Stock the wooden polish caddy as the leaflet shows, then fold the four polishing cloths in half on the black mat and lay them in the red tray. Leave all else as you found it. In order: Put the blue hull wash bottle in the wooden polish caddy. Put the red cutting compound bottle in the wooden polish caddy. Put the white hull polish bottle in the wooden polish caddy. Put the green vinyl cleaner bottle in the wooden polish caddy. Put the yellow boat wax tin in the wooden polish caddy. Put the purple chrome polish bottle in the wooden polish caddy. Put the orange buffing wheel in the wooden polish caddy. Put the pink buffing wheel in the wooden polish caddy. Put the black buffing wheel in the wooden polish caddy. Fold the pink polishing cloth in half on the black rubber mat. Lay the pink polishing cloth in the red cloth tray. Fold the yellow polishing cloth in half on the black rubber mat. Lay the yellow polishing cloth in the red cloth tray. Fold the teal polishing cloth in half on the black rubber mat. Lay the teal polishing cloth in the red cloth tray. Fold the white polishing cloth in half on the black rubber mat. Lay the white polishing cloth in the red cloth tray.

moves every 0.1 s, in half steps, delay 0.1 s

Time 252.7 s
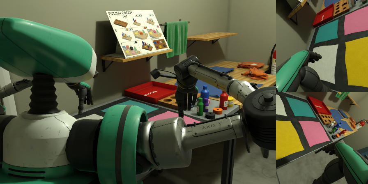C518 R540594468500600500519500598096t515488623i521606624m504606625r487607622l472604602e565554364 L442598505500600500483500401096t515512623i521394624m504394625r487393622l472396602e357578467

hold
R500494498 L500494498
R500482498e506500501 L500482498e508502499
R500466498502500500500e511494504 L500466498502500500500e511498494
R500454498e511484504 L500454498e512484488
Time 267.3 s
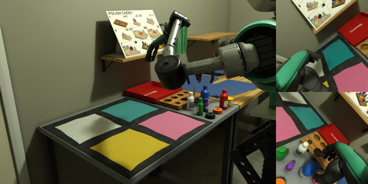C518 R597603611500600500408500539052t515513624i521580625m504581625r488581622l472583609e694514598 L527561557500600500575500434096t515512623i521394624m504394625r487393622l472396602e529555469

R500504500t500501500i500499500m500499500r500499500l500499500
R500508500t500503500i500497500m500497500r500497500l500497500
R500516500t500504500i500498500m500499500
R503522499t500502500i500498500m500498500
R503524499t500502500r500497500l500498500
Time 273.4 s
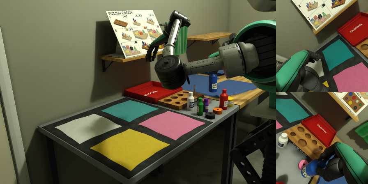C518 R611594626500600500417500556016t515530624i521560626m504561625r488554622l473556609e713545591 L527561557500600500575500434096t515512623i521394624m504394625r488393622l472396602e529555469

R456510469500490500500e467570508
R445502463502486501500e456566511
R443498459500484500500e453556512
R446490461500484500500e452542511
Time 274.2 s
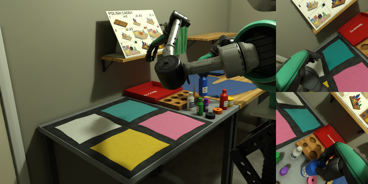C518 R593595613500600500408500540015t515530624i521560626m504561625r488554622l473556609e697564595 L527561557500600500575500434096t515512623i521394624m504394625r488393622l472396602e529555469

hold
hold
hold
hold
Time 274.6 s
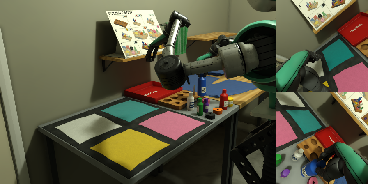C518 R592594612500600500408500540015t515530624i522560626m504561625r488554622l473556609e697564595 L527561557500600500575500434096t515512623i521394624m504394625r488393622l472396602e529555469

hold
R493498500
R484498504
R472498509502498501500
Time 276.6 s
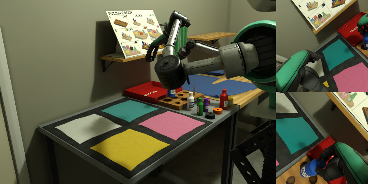C518 R546599624499600501408498539015t516530624i522560626m504561625r488554622l473556609e648570593 L527561557500600500575500434096t515512623i521394624m504394625r488393622l472396602e529555469

R483514501
R493516500
R498514499
R501510498
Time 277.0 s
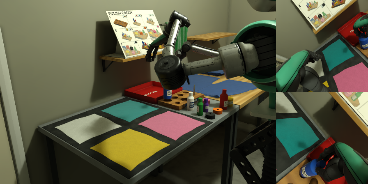C518 R543603625499600502408498539015t516530624i522560626m504561625r488554622l473556609e645571591 L527561557500600500575500434096t515512623i521394624m504394625r488393622l472396602e529555469

R501506498
hold
R502498501
hold
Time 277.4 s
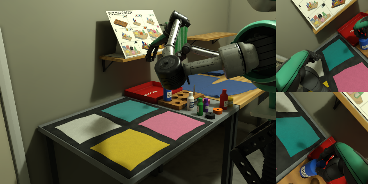C518 R543605625498600502408498539015t516530624i522560626m504561625r488554622l473556609e646571591 L527561557500600500575500434096t515512623i521394624m504394625r487393622l472396602e529555469

hold
hold
hold
R501496498
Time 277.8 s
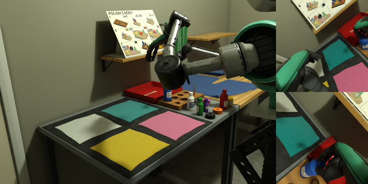C518 R543605625498600502408498539015t516530624i522560626m504561625r488554622l473556609e646571591 L527561557500600500575500434096t515512623i521394624m504394625r488393622l472396602e529555469

hold
hold
hold
R500498500
R500500500
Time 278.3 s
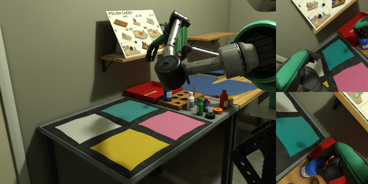C518 R543604625498600502408498539015t516530624i522560626m504561625r488554622l473556609e646571591 L527561557500600500575500434096t515512623i521394624m504394625r488393622l472396602e529555469

R500502500502500501500
R501504503503500499500
R501504503
hold
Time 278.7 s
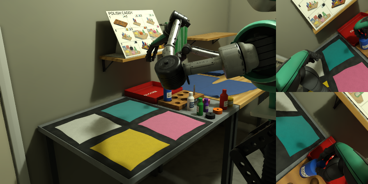C518 R543606625499600503408498539015t516530624i522560626m504561625r488554622l473556609e646571591 L527561557500600500575500434096t515512623i521394624m504394625r488393622l472396602e529555469

Rt501513497m500499500
hold
hold
R502500501
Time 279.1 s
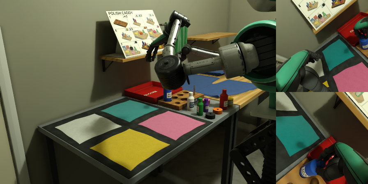C518 R543606625499600503408498539016t515530625i522560626m504562626r488554622l473556609e646572591 L527561557500600500575500434096t515512623i521394624m504394625r488393622l472396602e529555469

hold
R502500501
R502500501
hold
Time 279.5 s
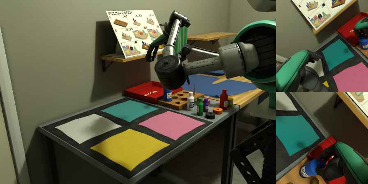C518 R543606626499600503408498539016t515530625i522560626m504562626r488554622l473556609e646572591 L527561557500600500575500434096t515512623i521394624m504394625r488393622l472396602e529555469

hold
hold
hold
hold
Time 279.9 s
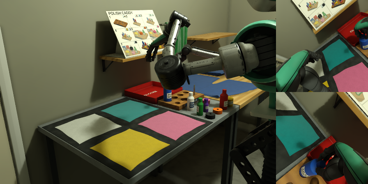C518 R543606626499600503408498539016t515530625i522560626m504562626r488554622l473556609e646572591 L527561557500600500575500434096t515512623i521394624m504394625r487393622l472396602e529555469

R503498499
R503500499
R502504501
R500508500
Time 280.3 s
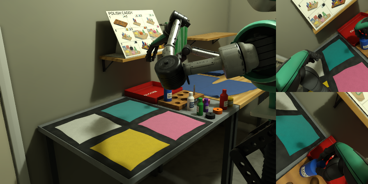C518 R543607626499600503408498539016t515530625i522560626m504562626r488554622l473556609e646572591 L527561557500600500575500434096t515512623i521394624m504394625r488393622l472396602e529555469

R501508498
R501504498t503513496m500498499
hold
hold
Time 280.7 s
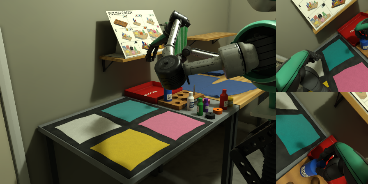C518 R543608626499600503408498539015t515530625i522560626m504561626r488554622l473556609e646573591 L527561557500600500575500434096t515512623i521394624m504394625r488393622l472396602e529555469

hold
R501502498
R499506497
R499508497
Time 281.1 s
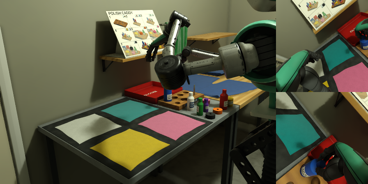C518 R543609626499600503408498539015t515530624i522560626m504561626r488554622l473556609e646573591 L527561557500600500575500434096t515512623i521394624m504394625r488393622l472396602e529555469

R500506500
R500506500
R501504498
R501504498
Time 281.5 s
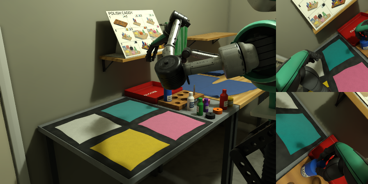C518 R543611625499600503408498539015t515530624i522560626m504561625r488554622l473556609e646573590 L527561557500600500575500434096t515512623i521394624m504394625r487393622l472396602e529555469

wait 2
R500504500t501507498i499494498m500499500
Rt501500500i500500501m500500501
Rt500499500i500501500m500501500r500501500l500501500
Rt500499500i500502500m500502500r500502500l500502500
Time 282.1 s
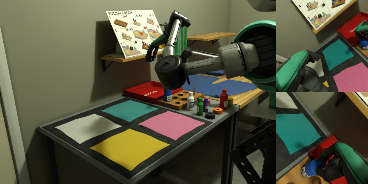C518 R543611625498600503408497539017t515529624i522561627m504562626r488554622l473556609e646573590 L527561557500600500575500434096t515512623i521394624m504394625r487393622l472396602e529555469

Rt500498500i500502499m500503499r500503500l500503500
Rt500497500i500503500m500503500r500504500l500504500
Rt500493500i500510500m500508500r500511500l501509500
Rt500493500i499510500m500509500r500516500l500513500
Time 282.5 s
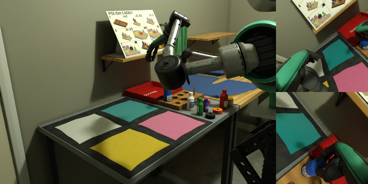C518 R543611625499600503408498539023t515527625i522564626m504565626r488558622l473560609e646574590 L527561557500600500575500434096t515512623i521394624m504394625r487393622l472396602e529555469

Ri499508499
Rr500508500l500509500
Ri500501500l500505500
hold
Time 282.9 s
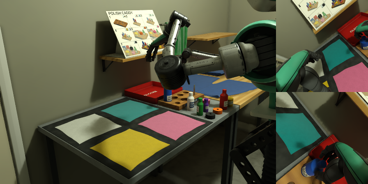C518 R543611625499600503408498539038t515521624i521573625m504573625r488573622l473574609e646574590 L527561557500600500575500434096t515512623i521394624m504394625r488393622l472396602e529555469

hold
hold
R500494500
R500488500
R500478500
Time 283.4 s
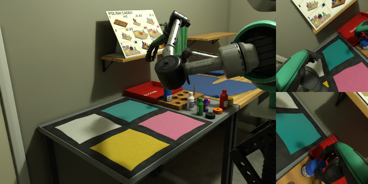C518 R543610625499600503408498539038t515520625i521573626m504574625r488574622l473575609e646573590 L527561557500600500575500434096t515512623i521394624m504394625r487393622l472396602e529555469

R501472498
R507466497
R517466494500498500500l500501500
R537470489
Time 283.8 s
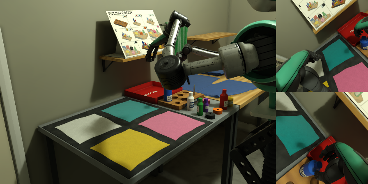C518 R544604625498600503408497539038t515520625i521573626m504574625r488574622l473575609e647572591 L527561557500600500575500434096t515512623i521394624m504394625r487393622l472396602e529555469

R554480483500496500500r500501500e555502517
R573490479498496499500
R588498473498494499500t500499500i500501500m500501500l500501500
R595500473498494499500
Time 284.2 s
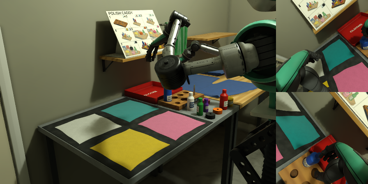C518 R559601620498600503407497536039t515520625i521573626m504574625r488574622l472576609e663573595 L527561557500600500575500434096t515512623i521394624m504394625r487393622l472396602e529555469

R596500471498494499500r500501500
R595500470497494498500
R595502470498494496500t500499500l500501500
R596502471498494496500
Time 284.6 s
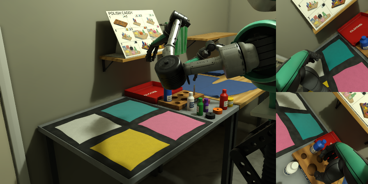C518 R580601614499600503405498532040t515519624i521574626m504574625r488575622l472577609e685571595 L527561557500600500575500434096t515512623i521394624m504394625r487393622l472396602e529555469

R596502471498494499500i500501500m500501500
R596500471498494499500
R596500471497494498500t500499500r500501500l500501500e605384488
R592502471497494498500
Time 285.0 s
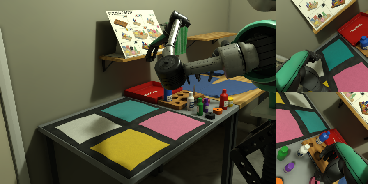C518 R597601609499600502404498528041t515519624i521575626m504575626r488575622l472578609e702562593 L527561557500600500575500434096t515512623i521394624m504394625r488393622l472396602e529555469

R586502472497494498500i500501500e564316475 Le500500500
R579502473498494499500m500501500e538328464
R573506479498496499500e520364458
R558514485
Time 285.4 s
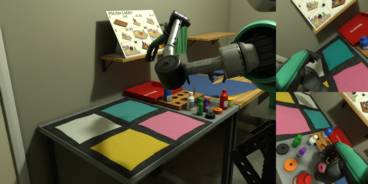C518 R617602603500600501403500524043t515518624i521576626m504576626r488576622l472578609e718520586 L527561557500600500575500434096t515512623i521394624m504394625r487393622l472396602e529556469

R540520491497498501500
R521526496
R508526498
R500520500
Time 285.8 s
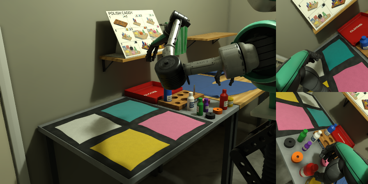C518 R623607601499600500403499523043t515518624i521576626m504576626r488576622l472578609e718516584 L527561557500600500575500434096t515512623i521394624m504394625r488393622l472396602e529555469

R500512500
R500506500
R500502500
hold
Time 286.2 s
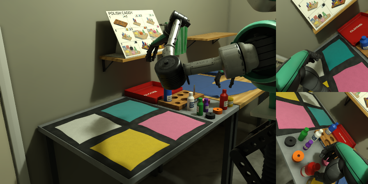C518 R623609601500600500403500523043t515518624i521576626m504576626r488576622l472578609e718517584 L527561557500600500575500434096t515512623i521394624m504394625r487393622l472396602e529555469

hold
R500504500i500499500m500499500
R500510500t500501500r500498500l500498500
R502518501t500505499i500496499m501498499
R502524501t500502500i500497500m500497500r500498500l500499500
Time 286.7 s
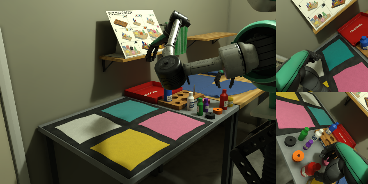C518 R623610601500600500403500523042t515518624i521575626m504576626r488575622l472577609e718519585 L527561557500600500575500434096t515512623i521394624m504394625r487393622l472396602e529555469

R500526500t500503500i500497500m500499500r500498500l500498500
R500524500501500498500t500506499i500496499m500498499
R500520500t500501500i500499500m500499500
R502514501
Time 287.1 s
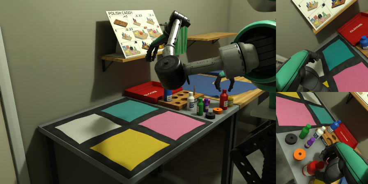C518 R623616602500600500403500523033t515524624i521570625m504573625r488573622l472575609e718523587 L527561557500600500575500434096t515512623i521394624m504394625r487393622l472396602e529555469

Rm500499501
R500502500i500501500
hold
hold
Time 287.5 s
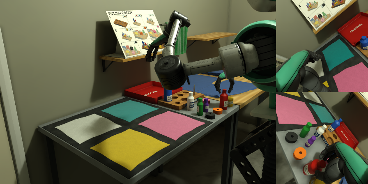C518 R623617602500600500403500523035t515522624i521572626m504572626r488573622l472575609e717524587 L527561557500600500575500434096t515512623i521394624m504394625r487393622l472396602e529555469

Rt500502500i500497500m500497500r500497500l500498500
Rt500504500i500495500m500494500r500495500l500495500
Rt500504500i500495500r500495500
Rt500504500i500495500m500494500r500495500l500495500
Rt500504500i500495500m500494500r500495500l500495500
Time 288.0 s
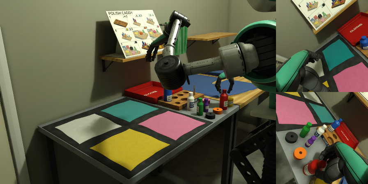C518 R623617602501600500403500523026t515526624i521567625m504566626r488568622l472571609e717524587 L527561557500600500575500434096t515512623i521394624m504394625r488393622l472396602e529555469

Ri500495500m500494500r500495500l500495500
Rt500504500i500494500m500494500r500495500l500494500
Rt500504500i500494500m500499499r500495500l500494500
Rt500499500i500496500r500495500l501494500
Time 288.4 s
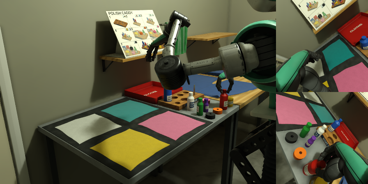C518 R623617602500600500403500523018t515528625i521561626m504561626r488562622l472564609e717524587 L527561557500600500575500434096t515512623i521394624m504394625r488393622l472396602e529555469

Rt500506498i499497498m500497498r500494500l501494500
Rt501512497i499495498m500494499r500495500
Rt501514496
Ri500494498l500499500
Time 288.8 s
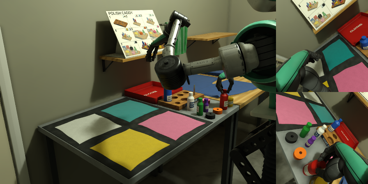C518 R623617602501600500403500523016t515530624i521561625m503560626r488555622l473557609e717524587 L527561557500600500575500434096t515512623i521394624m504394625r488393622l472396602e529555469

Rt501512497m501495498l500499500
Ri500493498
hold
hold
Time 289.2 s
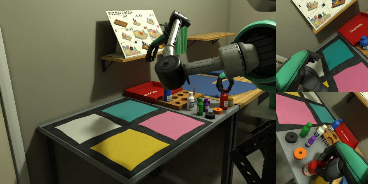C518 R623617602500600500403500523015t516530624i522560625m504560626r488555622l473556609e718524587 L527561557500600500575500434096t515512623i521394624m504394625r488393622l472396602e529555469

hold
hold
R500502500
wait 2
R500496500t500515495i499492497m500494497
R500490500t500517495
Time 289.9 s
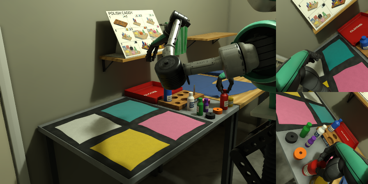C518 R623617602501600500403500523015t516530624i522560626m504560626r488555622l473556609e718524587 L527561557500600500575500434096t515512623i521394624m504394625r487393622l472396602e529555469

R499478502t500514496i499493498m500494498
R500468500t500511497i499494498
R498460499m501494498
R497454501499498502500
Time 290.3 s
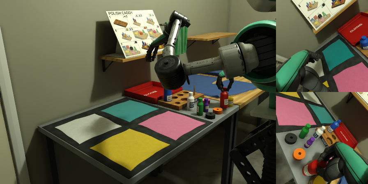C518 R623612602501600500403501523015t515530624i521560626m503561626r488555622l473556609e718519585 L527561557500600500575500434096t515512623i521394624m504394625r488393622l472396602e529555469

R490458506t501514496i500492497
R479466511t501515495i500491497m501493497
R464478518t501516495
R451488527
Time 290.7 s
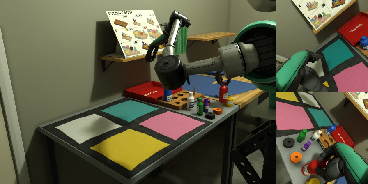C518 R620604603500600500402500522015t515530624i522560625m504561626r488555622l473556609e717520586 L527561557500600500575500434096t515512623i521394624m504394625r488393622l472396602e529555469

R441494532
R437496535
R437496535
R436496537
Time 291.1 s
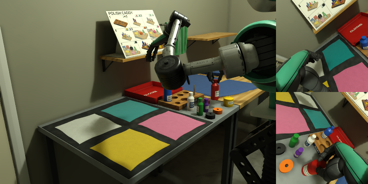C518 R607604610500600499402500522015t515531624i522560625m504561626r488555622l473556609e712548592 L527561557500600500575500434096t515512623i521394624m504394625r487393622l472396602e529555469

R433496534
R432498532502500501500
R434496533
R436496534
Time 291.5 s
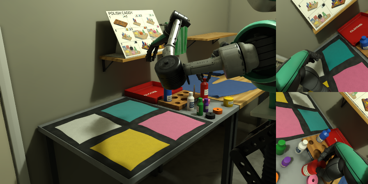C518 R593604618500600499402500522015t515531624i522560625m504561626r488555622l473556609e696566594 L527561557500600500575500434096t515512623i521394624m504394625r488393622l472396602e529555469

R434496533
R434498533
R436498534
R436496534
